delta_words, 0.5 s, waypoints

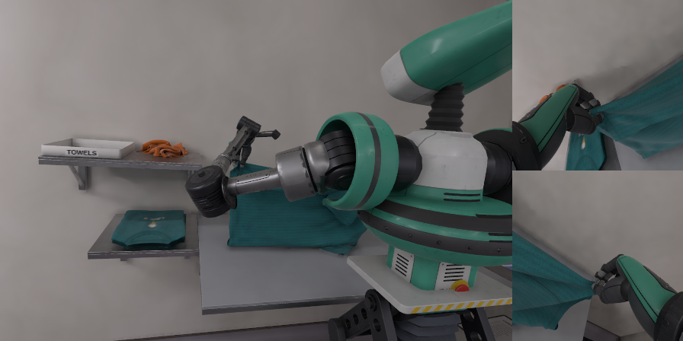R 570 181 1203, -7 96 27, -22 -28 94, 0, tips 16 47 122, 20 60 126, 4 58 125, -13 53 122, -27 55 109. L -40 188 1070, -6 95 29, 21 30 -93, 0, tips 16 -46 121, 21 -62 125, 3 -60 124, -12 -56 122, -28 -58 109. Base. Camera 1354, 2 19 98, 100 -9 0

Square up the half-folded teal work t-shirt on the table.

R left 25 down 57 away 106 tipaway 0t503524487i500482493m500492497r500501500l500500500 L left 24 down 64 away 104 tipaway 0t503477488i499518493m501506498r500500500l500500500
